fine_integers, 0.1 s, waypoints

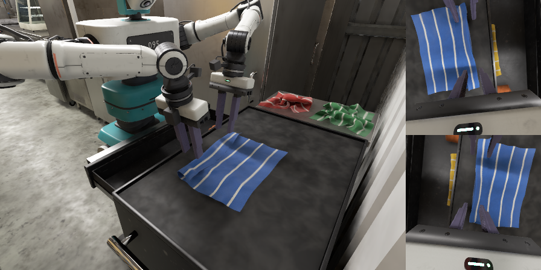R 445 -156 1017, 2 21 -98, 100 0 2, 36. L 445 8 1017, 2 -20 -98, -100 0 -2, 35. Base. Camera 780 -538 1382, -52 67 -53, 79 61 0
44502,-15626,101731,-21214,-21171,-2422,3620,44453,836,101709,21214,-21221,2365,3481,0,0,0

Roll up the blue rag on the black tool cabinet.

44809,-16021,99731,-21214,-21170,-2416,3620,44058,529,99709,21177,-21204,2295,3481,38,0,0
